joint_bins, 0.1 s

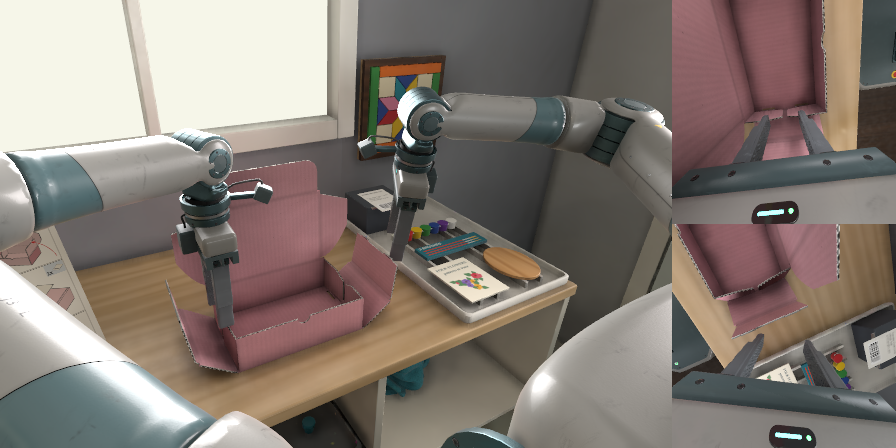R joints 100 37 -89 107 90 -91 11, 617 -166 114, 18 0 -98, 85 -51 15, 74. L joints 106 36 -104 100 101 -83 -28, 615 181 77, 2 -1 -100, -100 0 -2, 53. Torso joints 517. Base. Camera 12 301 534, 78 -43 -46, -48 -88 1

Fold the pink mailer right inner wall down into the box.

128 126 128 128 128 128 130 147 128 128 128 128 128 128 128 110 128 128 128 128
